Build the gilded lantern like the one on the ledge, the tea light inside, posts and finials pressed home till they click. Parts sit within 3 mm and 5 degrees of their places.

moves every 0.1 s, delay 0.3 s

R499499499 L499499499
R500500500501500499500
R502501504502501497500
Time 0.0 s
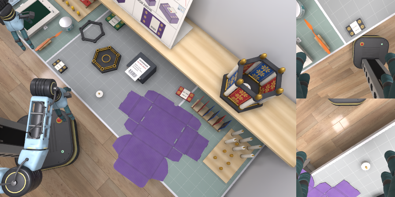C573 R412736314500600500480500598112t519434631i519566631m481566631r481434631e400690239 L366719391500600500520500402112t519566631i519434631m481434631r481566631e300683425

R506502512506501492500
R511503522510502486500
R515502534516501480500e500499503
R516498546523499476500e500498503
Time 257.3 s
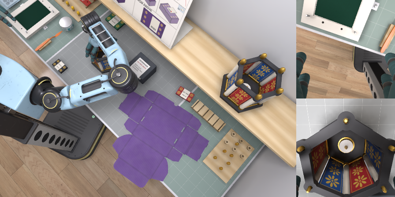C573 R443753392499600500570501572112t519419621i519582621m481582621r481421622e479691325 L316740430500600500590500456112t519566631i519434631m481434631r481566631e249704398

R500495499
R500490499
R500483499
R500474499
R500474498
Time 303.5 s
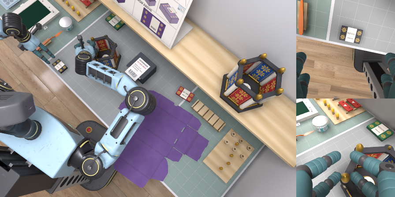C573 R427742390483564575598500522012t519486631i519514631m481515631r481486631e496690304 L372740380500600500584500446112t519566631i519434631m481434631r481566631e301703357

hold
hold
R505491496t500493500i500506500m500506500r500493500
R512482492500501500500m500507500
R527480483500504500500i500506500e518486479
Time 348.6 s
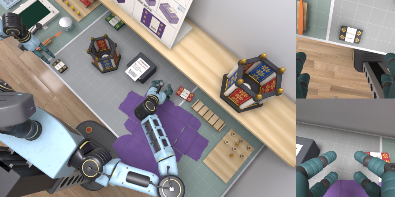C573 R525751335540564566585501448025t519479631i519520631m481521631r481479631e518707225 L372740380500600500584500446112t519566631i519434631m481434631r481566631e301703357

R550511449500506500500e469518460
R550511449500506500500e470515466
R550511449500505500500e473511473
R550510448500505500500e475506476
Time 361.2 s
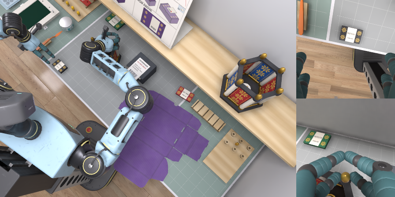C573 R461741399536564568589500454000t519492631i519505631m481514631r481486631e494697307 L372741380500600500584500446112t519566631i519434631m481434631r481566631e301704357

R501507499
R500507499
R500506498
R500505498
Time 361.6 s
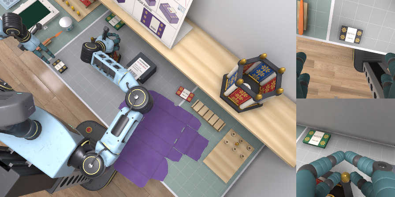C573 R461743399536564568589500454000t519492631i519505631m481514631r481486631e494698307 L372741380500600500584500446112t519566631i519434631m481434631r481566631e301704357

hold
hold
hold
R501500499
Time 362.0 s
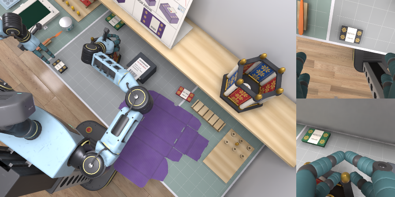C573 R461746399536564568589500454000t519492631i519505631m481513631r481486631e494699307 L372741380500600500584500446112t519566631i519434631m481434631r481566631e301704357

Rt500502499m500496499
Rt500499499i500501499m500498499r500503499
R500498499t500494500i500508500m500502500r500499500
R500496499t500490500i500513500m500505500r500496500
R500493498t500491501i500512501
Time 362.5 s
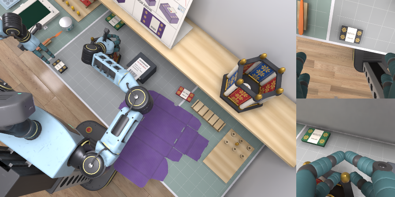C573 R461746399536564568589500454000t519492631i519505631m481513631r481486631e494699307 L371741380500600500584500446112t519566631i519434631m481434631r481566631e301704357

R500489498m500504501r500497501
R500486498m500502500r500498500
R500488498
hold
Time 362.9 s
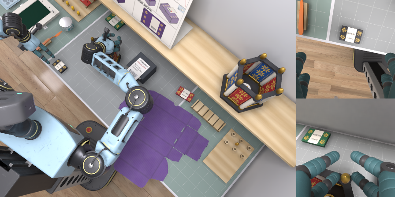C573 R461744399536564568589500454019t519482631i519517631m481518631r481482631e494698307 L372741380500600500584500446112t519566631i519434631m481434631r481566631e301704357

hold
hold
hold
Rt500505500i500495500m500496500r500504500
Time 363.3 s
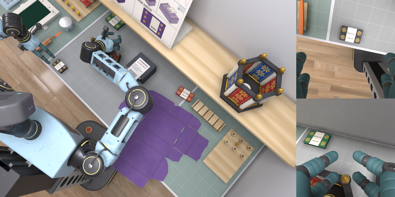C573 R461741399536564568589500454020t519482631i519518631m481519631r481481631e494697307 L372741380500600500584500446112t519566631i519434631m481434631r481566631e301704357

hold
Rt500505500i500495500m500496500
Rt500505500i500495500m500496500r500504500
Rt500505500i500495500m500496500r500504500
Rt500505500i500495500m500496500r500504500
Rt500505500i500495500m500496500r500504500
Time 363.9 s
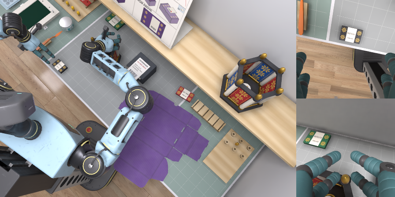C573 R461741399536564568589500454012t519486631i519514631m481515631r481484631e494697307 L372741380500600500584500446112t519566631i519434631m481434631r481566631e301704357

Rt500505500i500495500m500496500r500504500
Ri500495500m500496500r500504500
Rm500496501r500504501
Rm500496500r500504500
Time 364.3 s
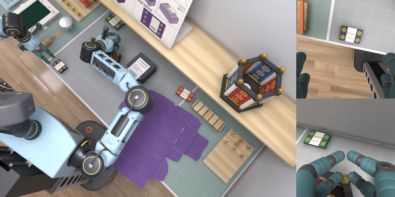C573 R461741399536564568589500454001t519492631i519509631m481511631r481488631e494697307 L372741380500600500584500446112t519566631i519434631m481434631r481566631e301704357

R500500499i500497499m500498500
Rt500506498i500492497m500495498r500505498
R500501499
R501503499m500496498r500504498
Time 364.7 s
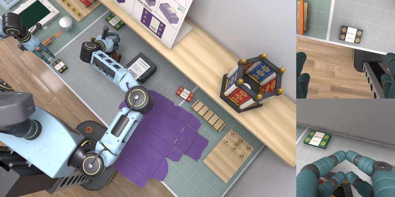C573 R461741399536564568589500454000t519494632i519507632m481507631r481493631e494697307 L372741380500600500584500446112t519566631i519434631m481434631r481566631e301704357

R501506499
R501510499r500502499
R501513499m500498499r500501499
R501514499m500499499
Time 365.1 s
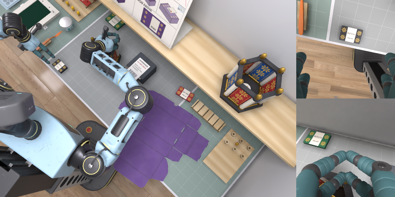C573 R461742399536564568589500454000t519495632i519507632m481505630r481495630e494697307 L372740380500600500584500446112t519566631i519434631m481434631r481566631e301704357

R501513500t500504498r500501499
Ri500493496m500500499r500501499
Ri500493497r500500499
hold
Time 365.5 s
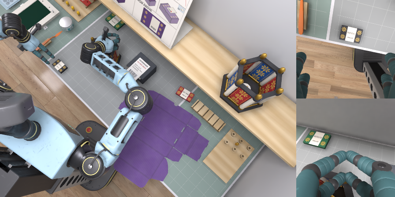C573 R461743399536563569589500454000t519495632i519507632m481505630r481494630e494698307 L371740380500600500584500446112t519566631i519434631m481434631r481566631e301704357

Rt500503498i500494497
Rm500500501r500500501
R501506498t500500499i500498498m500503502r500497502
R500502498t500494499i500505499m500508502r500493502
Rt500490500i500509500m500511503r500490503
R501504499m500509502r500492502
R501504499
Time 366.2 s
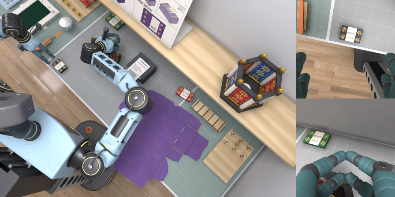C573 R461743399535564568589500454000t519493631i519508631m481508629r481491629e494698307 L371741380500600500584500446112t519566631i519434631m481434631r481566631e301704357

R500504498t500499500i500502500m500501500r500499500
R500503498m500499500r500501500
R500503498t500501500r500502500
R501500499i500499500m500498500
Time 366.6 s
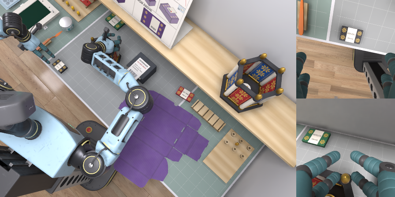C573 R461745399536564568589500454014t519484631i519515631m481517631r481483631e494699307 L372741380500600500584500446112t519566631i519434631m481434631r481566631e301704357

R500498499t500501500
R500494498r500502500
R500492498
R500489498t500501500i500499500m500499500r500503500
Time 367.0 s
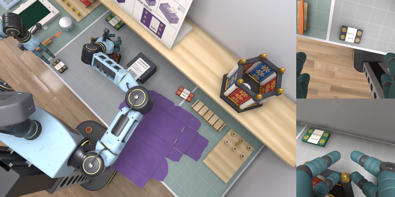C573 R461745399536564568589500454013t519485631i519515631m481515631r481484631e494699307 L372740380500600500584500446112t519566631i519434631m481434631r481566631e301704357

R501488499m500499500
R501490499r500501500
hold
hold
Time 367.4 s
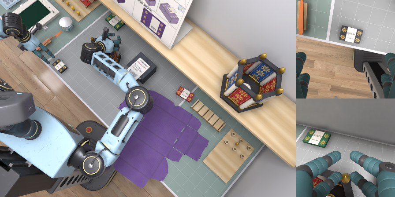C573 R461743399536564568589500454012t519486631i519514631m481514631r481486631e494698307 L372740380500600500584500446112t519566631i519434631m481434631r481566631e301704357

hold
R500499498
hold
R502494496t500493500i500507500m500507500r500492500
R505485492
R515480481m500506500
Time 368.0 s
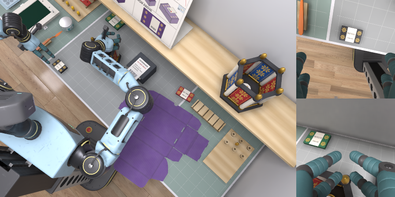C573 R461741399536564568589500454011t519487631i519514631m481514631r481487631e494697307 L372741380500600500584500446112t519566631i519434631m481434631r481566631e301704357

R529482467499501501500
R541491456499502501500
R550500451498503501500
R554507450
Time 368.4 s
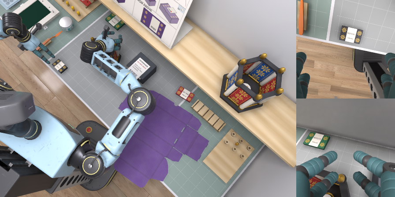C573 R465736394535564568589500454024t519480631i519520631m481520631r481480631e499694302 L371741380500600500584500446112t519566631i519434631m481434631r481566631e301704357

R555511451498502501500
R556513452498502501500
R557514452498503501500e529508437
R557515453
